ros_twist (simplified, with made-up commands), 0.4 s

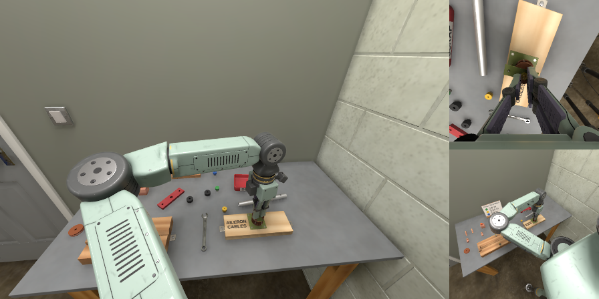R 611 -112 89, 0 0 -100, -94 -34 0, 10. Base. Camera 246 0 549, 86 0 -51, 0 -100 0

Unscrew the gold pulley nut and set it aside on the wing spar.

twist: {linear: {x: -0.006, y: -0.006, z: 0.000}, angular: {x: 0.00, y: 0.00, z: 2.03}}
gripper: {position: 0.000}
cmd_vel: {linear: {x: 0.000, y: 0.000}, angular: {z: 0.000}}
